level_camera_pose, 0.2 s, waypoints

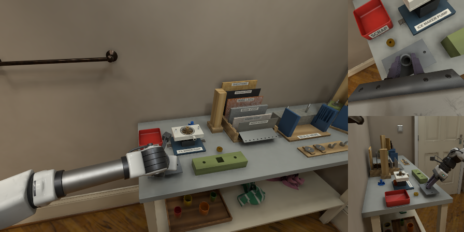R -40 496 432, 6 77 63, 100 -1 -9, 28. Camera 1341, 0 54 84, 100 0 0
R490624358506577563600499491028

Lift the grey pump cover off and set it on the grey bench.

R490627358506577563600499492000
